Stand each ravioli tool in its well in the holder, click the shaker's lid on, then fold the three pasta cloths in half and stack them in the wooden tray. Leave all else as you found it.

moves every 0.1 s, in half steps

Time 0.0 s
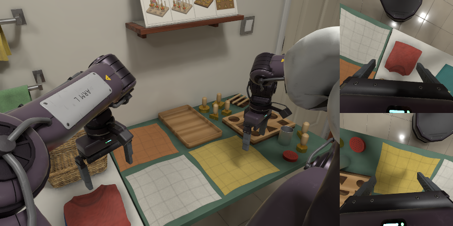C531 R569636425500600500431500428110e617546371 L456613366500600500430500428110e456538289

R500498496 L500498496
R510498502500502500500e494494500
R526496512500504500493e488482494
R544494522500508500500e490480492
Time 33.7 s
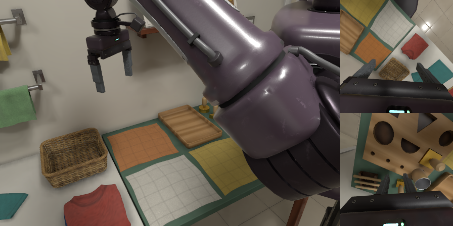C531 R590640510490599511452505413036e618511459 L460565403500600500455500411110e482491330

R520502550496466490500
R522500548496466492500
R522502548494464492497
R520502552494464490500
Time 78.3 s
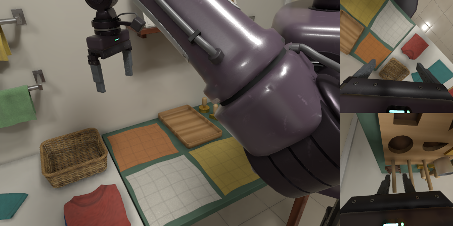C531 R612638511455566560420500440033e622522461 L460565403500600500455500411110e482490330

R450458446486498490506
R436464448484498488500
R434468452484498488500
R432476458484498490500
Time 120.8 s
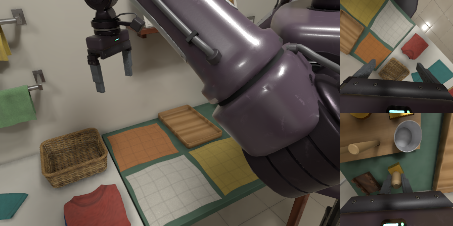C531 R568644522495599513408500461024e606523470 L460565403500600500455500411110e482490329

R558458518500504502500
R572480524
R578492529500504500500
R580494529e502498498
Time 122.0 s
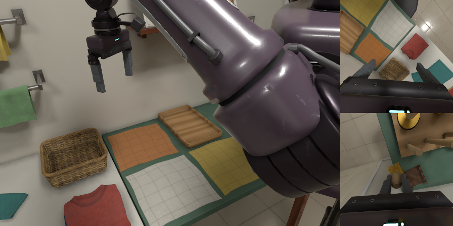C531 R618638538495599513405499470024e611520467 L460565403500600500455500411110e482490330

R560494452502508500500
R548496432500508500500
R541496426500508500500
R541498426498508500500e502472488
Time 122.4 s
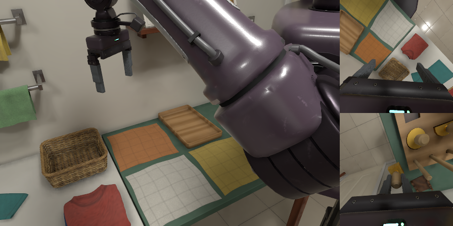C531 R628638524496599514403499476024e614513463 L460565403500600500455500411110e482490329

R541498426498508500500e500476490
R539498424500506500500
R523498422500508500500
R505498418500508500500
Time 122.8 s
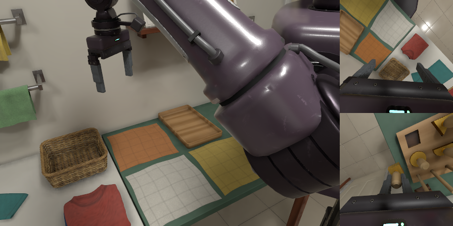C531 R635638507497599514402500482024e615506460 L460565403500600500455500411110e482490330

R485498420500508500500
R471498422500510500500
R467504426500508500500
R464510432498506500500e492490498
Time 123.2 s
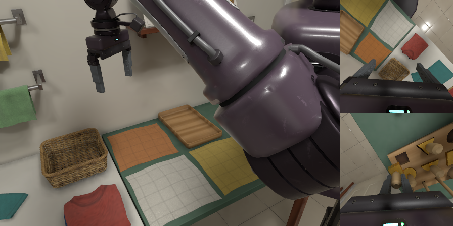C531 R628639491498599514401500488024e614500456 L460565403500600500455500411110e482490330

R470520452498504500500
R480526476500502500500
R490518490
R498504496
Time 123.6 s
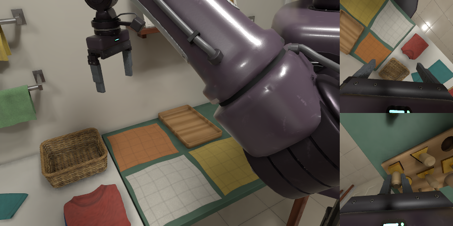C531 R624643486498599514401500490024e614501457 L460565403500600500455500411110e482490330

hold
hold
hold
hold
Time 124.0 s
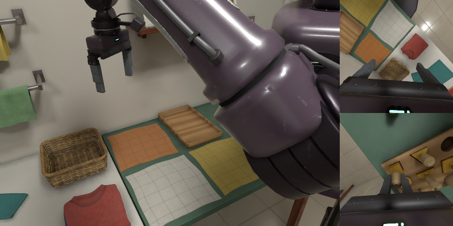C531 R624643486498599514401500490024e614501457 L460565403500600500455500411110e482490330

R500500500
R500502500
R500500500
hold
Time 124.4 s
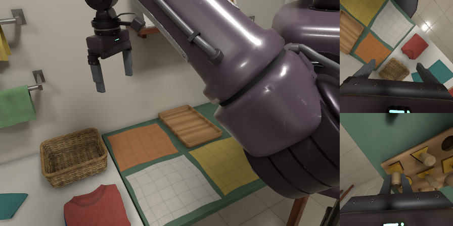C531 R624644486498599514401500490024e614502457 L460565403500600500455500411110e482490330

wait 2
R500500496
R500504496
R500506496
R500506498
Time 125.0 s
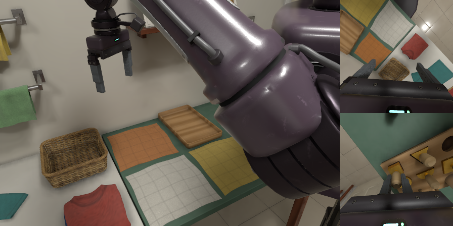C531 R624644486498599514401500490024e614503458 L460565403500600500455500411110e482490330

R500508498
R500508496
R500506496
R500506498
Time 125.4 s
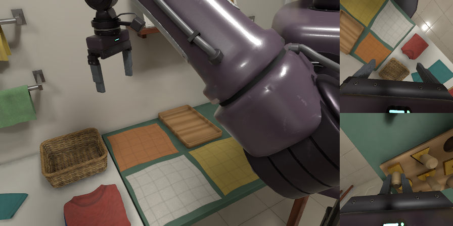C531 R624647486498599514401500490024e615504459 L460565403500600500455500411110e482490330

R502508498
R502508498
R502506498
R500506498
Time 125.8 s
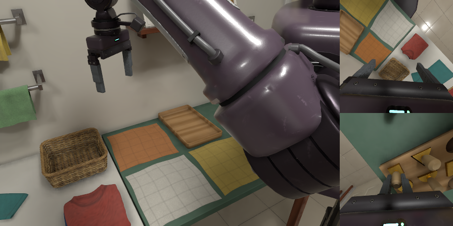C531 R624649486498599514401500490024e615506459 L460565403500600500455500411110e482490330

R500508496
R500508496
R500498498
hold
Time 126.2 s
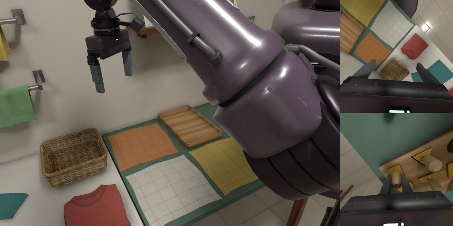C531 R624650486498599514401500490024e615507460 L460565403500600500455500411110e482490330

R502498498
hold
hold
hold
R500498498500500500520
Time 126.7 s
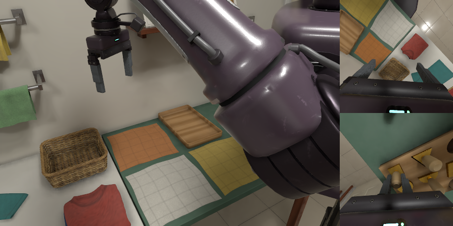C531 R624650486498599514401500490024e615507460 L460565403500600500455500411110e482490330

hold
hold
hold
R502498496
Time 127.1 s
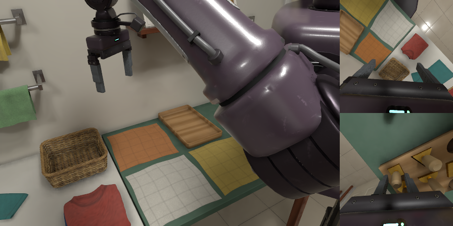C531 R624650486498599514401500490044e615507460 L460565403500600500455500411110e482490330

hold
hold
hold
R502484496
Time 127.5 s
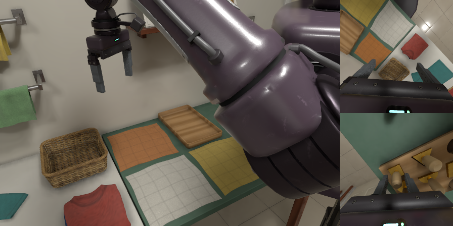C531 R624649486498599514401500490044e615507460 L460565403500600500455500411110e482490330

R502466494
R504446488
R504438480500496500500
R504454458498490500500
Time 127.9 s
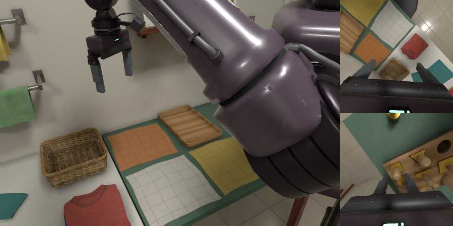C531 R624638483498599513401500487044e613498455 L460565403500600500455500411110e482490330

R504478438494484498500
R504494428492482498500
R507502426492480498500
R505504424494480498500
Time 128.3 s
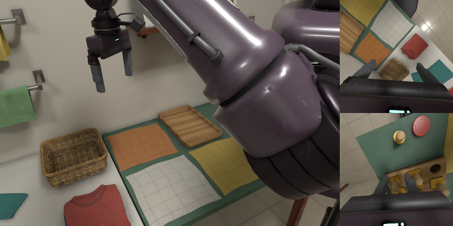C531 R625637467499600508404501473044e611494453 L460565403500600500455500411110e482490330

R505504424494480498500
R505504422492480498500
R505506424492480498503
R504518432494482500500
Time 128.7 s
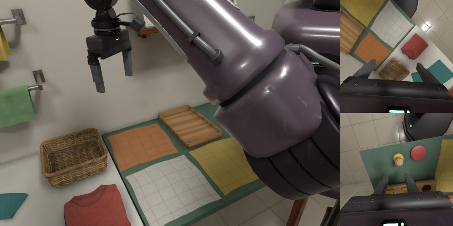C531 R626639451499600502409500459044e610495455 L460565403500600500455500411110e482490330

R504532442496486500500
R506550462496492498500
R504562482498496498500
R502554492
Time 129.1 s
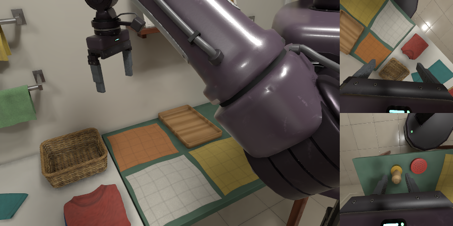C531 R627651444500600500411500454047e614507460 L460565403500600500455500411110e482490330

R502538496
R500518496
R500504496
hold
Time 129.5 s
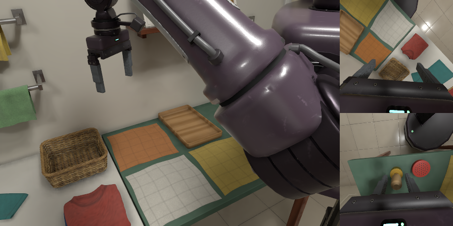C531 R627654444500600500411500454047e615512462 L460565403500600500455500411110e482490330

R502498498500500500460
R502498498500500500460
R500498498500500500460
hold
hold
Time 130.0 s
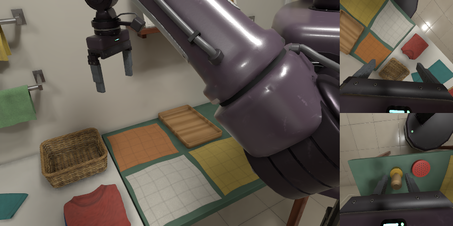C531 R627654444500600500411500454040e615512462 L460565403500600500455500411110e482490330

R502500498502500502460
hold
R502500498500500500500
hold
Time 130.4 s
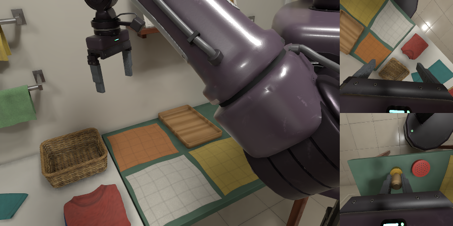C531 R627654444499600500411500454024e615512462 L460565403500600500455500411110e482490330

hold
hold
hold
R500484498
R498464502
